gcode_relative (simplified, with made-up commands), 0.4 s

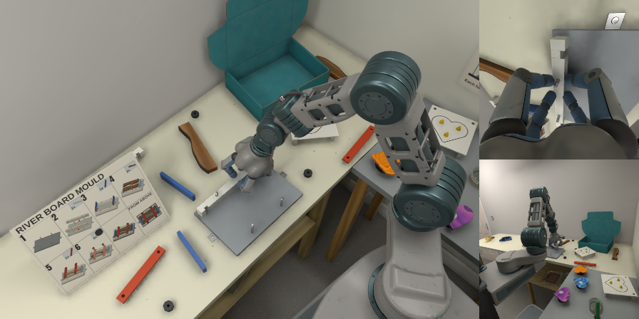R 554 50 43, 26 18 -95, -77 63 -9, 27, tips 0 -24 155, 24 0 155, 0 23 155, -21 0 154. Base. Camera 67 436 1049, 44 -34 -83, -62 -78 -1

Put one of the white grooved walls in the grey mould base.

G91 G1 X-0.1 Y0.0 Z-0.4 A0.0 B0.0 C0.0 S23.4
M100 (thumb) -1.0 -24.7 13.1
M100 (index) 41.6 6.0 34.0
M100 (middle) -4.0 33.1 23.5
M100 (ring) -24.6 7.0 13.0
